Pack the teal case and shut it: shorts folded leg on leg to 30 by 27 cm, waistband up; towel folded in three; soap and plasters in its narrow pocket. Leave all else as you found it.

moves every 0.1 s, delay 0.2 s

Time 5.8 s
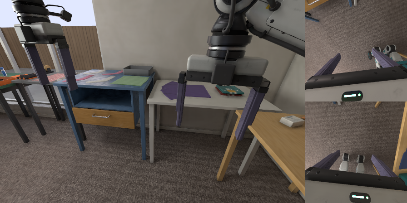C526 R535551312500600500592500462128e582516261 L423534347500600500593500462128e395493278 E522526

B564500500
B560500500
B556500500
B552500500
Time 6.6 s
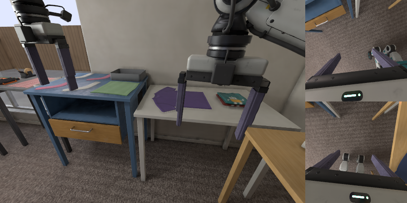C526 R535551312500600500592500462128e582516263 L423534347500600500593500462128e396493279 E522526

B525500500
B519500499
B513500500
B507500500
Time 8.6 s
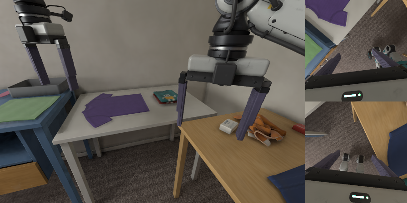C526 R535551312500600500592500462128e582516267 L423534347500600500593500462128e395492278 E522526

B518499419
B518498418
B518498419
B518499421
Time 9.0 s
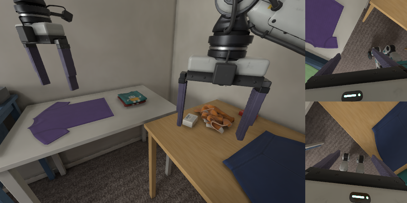C526 R535551312500600500592500462128e581516267 L423534347500600500593500462128e395492278 E522526

R500500500 B517499423
B516499426
B516499429
B515499433
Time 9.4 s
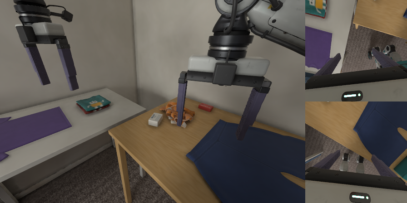C526 R535551312500600500592500462128e582516267 L423534347500600500593500462128e395492278 E522526

B514499438
B512499443
B511500449
B510500455
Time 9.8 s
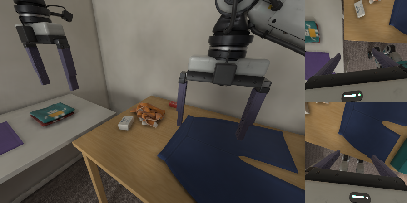C526 R535551312500600500592500462128e582516266 L423534347500600500593500462128e395492279 E522526

R499500500 L499500500 B509500462
B507499469
L499500499 B505500476
L499500499 B503500483
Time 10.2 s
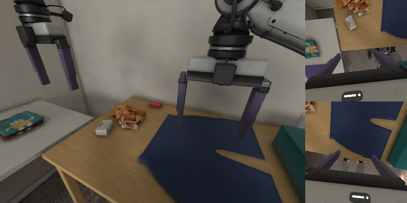C526 R535551312500600500592500462128e583516266 L423534347500600500593500462128e396492280 E522526

R498500501 L498500499 B502500491
R499500501 B504500497
B514500500
B524500500
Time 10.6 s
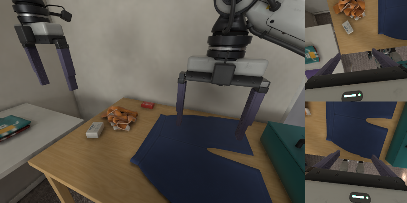C526 R534551312500600500592500462128e583516265 L423534347500600500593500462128e397493281 E522526

B527500500
B518500500
hold
R499498497
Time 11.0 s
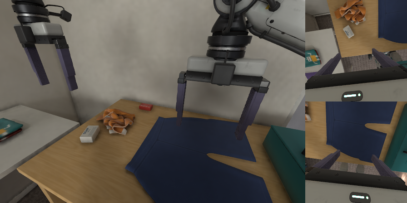C527 R535551312500600500592500462128e582516264 L423534347500600500593500462128e396493280 E522526

hold
hold
hold
hold
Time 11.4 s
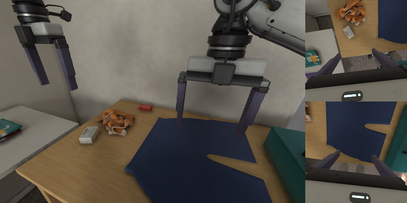C526 R535551312500600500593500462128e583516265 L423534347500600500593500462128e397493281 E522526

E497501
E479509
E449522
E416535
E395544
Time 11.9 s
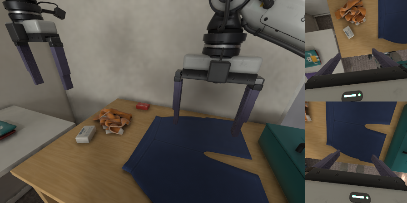C528 R531550314500600500594500466128e581516269 L417533343500600500594500467128e394492277 E519527

E392545
E409538
E441524
hold
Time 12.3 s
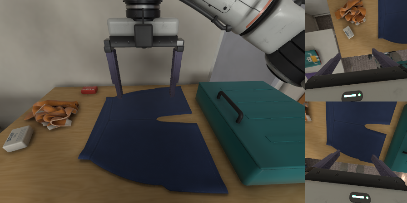C538 R491546320500600500600500509128e556512301 L376529299500600500600500509128e383488229 E494538

hold
hold
hold
hold
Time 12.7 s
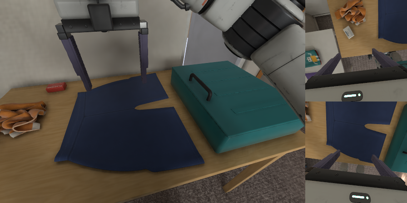C541 R477545318500600500597500524128e544510309 L366528280500600500597500524128e384487212 E486541

hold
B500500501
B508500510
B521500525
B532501536
L498502501 B532501536
R499500500 B521501523
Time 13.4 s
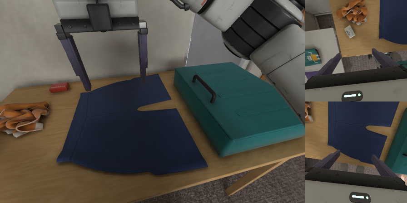C541 R477545318500600500597500524128e544510310 L366528280500600500597500524128e384487212 E486541

hold
R502498498 L502498499
hold
hold
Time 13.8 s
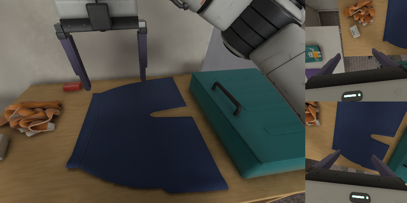C542 R477545318500600500597500524128e544510309 L366528280500600500597500524128e384487211 E486541

hold
hold
hold
R508502510502500500500e512494500
R517504520505501501493e527487499
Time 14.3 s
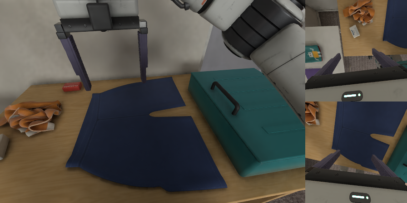C541 R477545318500600500597500524128e544510309 L366528280500600500597500524128e384487212 E486541

R525505529507502502500e535485498
R529506534508501502489e538484496
R529508536508501502500e537485494
R528510537509502502484e532494496
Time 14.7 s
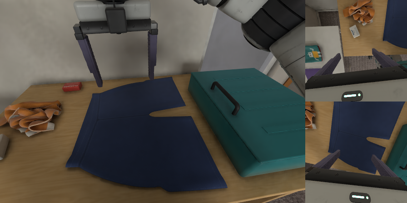C541 R484546326499600507597500523128e554506309 L366528280500600500597500524128e384487212 E486541

R527511537509502501500
R526511537509502501496
R524512537509502502500
R523513537509501502496
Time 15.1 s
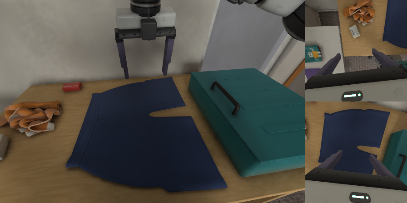C541 R497551342497598520598499521112e568503307 L366528280500600500597500524128e384487212 E486541

R521513537509501502500
R519514536509502501495
R518515536509502501500
R516515536509502502496
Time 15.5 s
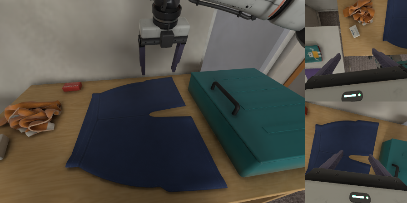C541 R507556359494594533598500518104e578509307 L366528280500600500597500524128e384487212 E486541

R514515536509502502500
R512515536510501502496
R510516536510501502500
R509516536509502502495
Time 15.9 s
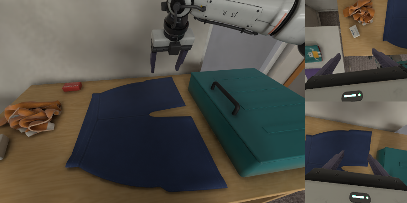C541 R514563375493589545599500515095e583514308 L366528280500600500597500524128e384487212 E486541

R507517535507502501500
R505519534506501501495e495510504
R504521534505500501500
R504522535505500501496
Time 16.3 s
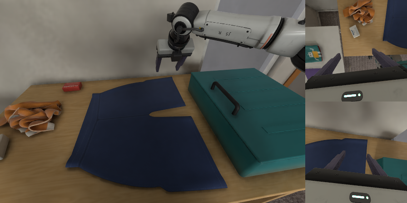C541 R519570391493582556599500513086e584520309 L366528280500600500597500524128e384487212 E486541

R503524535504500501500
R502525534504500500495
R501526534504500500500
R500526533504500501500
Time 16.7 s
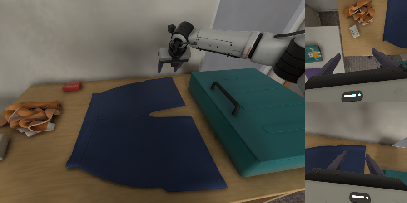C541 R521580406492578561599500513077e580526312 L366528280500600500597500524128e384487212 E486541

R499520526504500501500
R498513516
R498506508
R499502502501500500497
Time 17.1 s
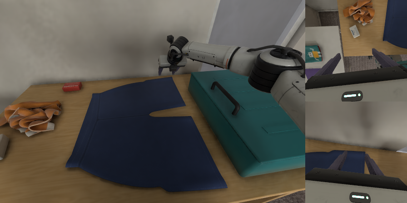C541 R521591420491575565599500513072e570534315 L366528280500600500597500524128e384487212 E486541

R500500500
hold
hold
hold
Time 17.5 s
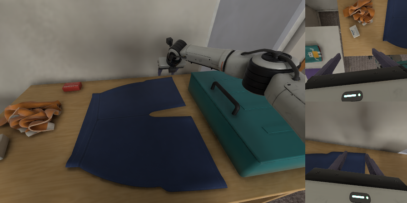C541 R521593422491574566599500513072e568536315 L366528280500600500597500524128e384487212 E486541

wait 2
L498501499501501500500
L494501497502502500500
L490503494503503500500
L487504493504505500500
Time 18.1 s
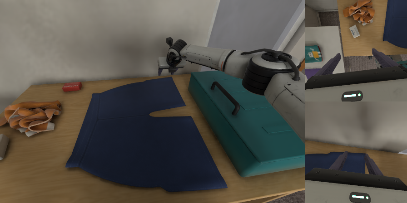C541 R521593422491574566599500513069e568536315 L366528280500600501597500524128e384487211 E486541

L485506492505507499500e492510484
L482508491507508500500e491513481
L480511491508510500500e489519479
L480515491508512500500e487524479
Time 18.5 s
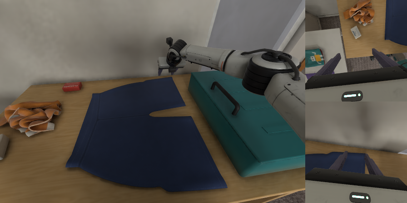C541 R521593422491574566599500513069e568536315 L361530277501600507599498516128e380491206 E486541

L481518494509513501500e487528479
L483521497511515502500e487532479
L485524502512518502500e487537482
L488527508512519503500e487541488
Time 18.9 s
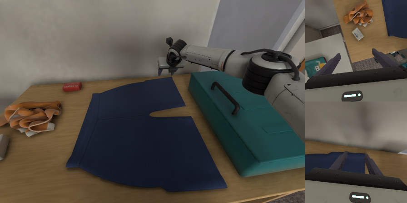C541 R521593422491574566599500513069e568536315 L352536274503598520600497498128e375501197 E486541

L493530515512519504500e488545493
L498532523513517504500e489547499
L503534530512513502500
L510538537509507499500e492548516
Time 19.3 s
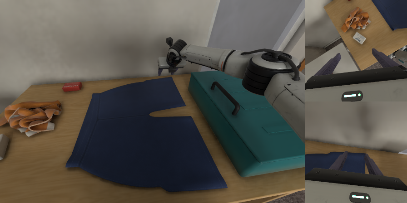C541 R521593422491574566599500513069e568536315 L347548277507593537595505470128e369520191 E486541

L517542543505500496500e494543524
L524543547501493493500e497539532
L531539550499488491500e500534535
L536536550497486490500e502525538
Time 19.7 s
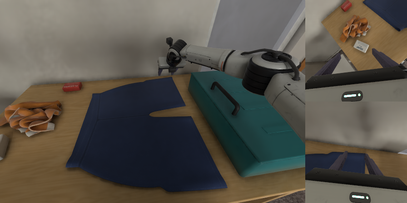C541 R521593422491574566599500513069e568536315 L351566293513587548591509460128e366541197 E486541

L541531549496486491500e504518539
L546524549497486494500e506513541
L549517548498487496500e508508542
L551510546499489497500e510503542
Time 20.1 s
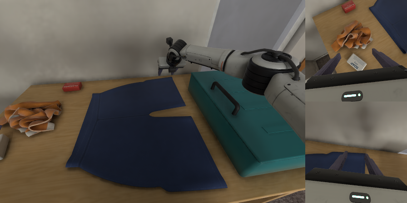C541 R521593422492574566599500513069e568536315 L367581315516587547597494478128e367553215 E486541

L552504544501490499500e511498540
L552499540502491501500e513494540
L551495536503492502500e514490538
L549492533505493502500e514488533
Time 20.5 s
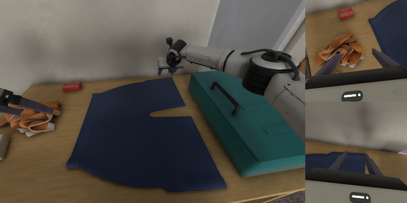C541 R521593422492574566599500513069e568536315 L390587336511587548599490496128e371555234 E486541

L545490529506495502500e515485531
L542489524506496503500e515482528
L538488520506496503500e514484523
L533489517507496503500e513484519
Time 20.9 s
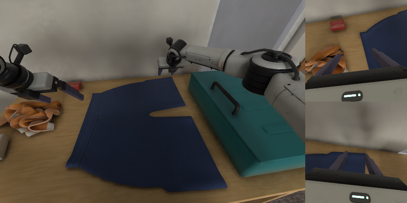C541 R521593422492574566599500513069e568536315 L411583351502584554600494506128e378549251 E486541

L528489514506497503500e511484515
L524490511506498502500e512486515
L519492509505499502500e508488510
L514493506504499502500e506491507
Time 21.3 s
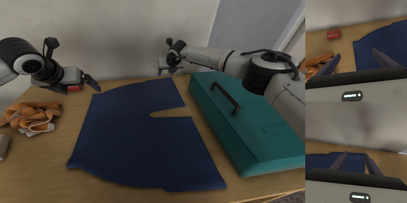C541 R521593422492574566599500513069e568536315 L427579359494579561599498512128e385542260 E486541

L511495504e505495505
L506498502502500500500e503497503
L502500501501500500500
hold
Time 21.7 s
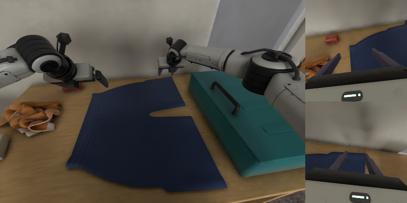C541 R521593422491574566599500513069e568536315 L434575362491575566599500514128e388537264 E486541

hold
R500502501 L502502510500498500493
R500504502 L504505520500496500481
R500506503500499501500 L507510527500495500500
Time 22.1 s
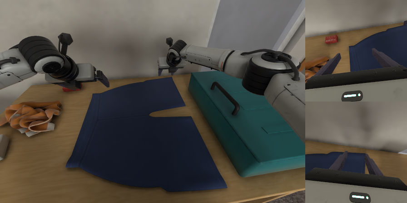C541 R521593422492574566599500513069e568536315 L434575362491574566599500514128e388537264 E486541

R499506503 L507513530500494500469
R500507503500499500500 L506516530500493500500
R499507503 L505518528501493500488
R500507504500499500500 L504519525501493500500
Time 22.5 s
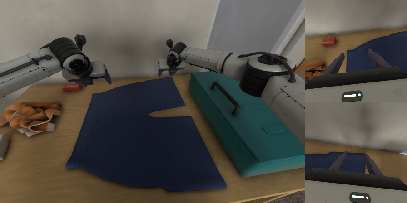C541 R521596423490574566599500514069e567537315 L437580375485575565597500522097e398539272 E486541

R500507504 L503520523501493500489
R500507503500499500500 L502522520501494500500
R499507503 L501524517500494500496
R500507503500499500500 L499525515500495500500
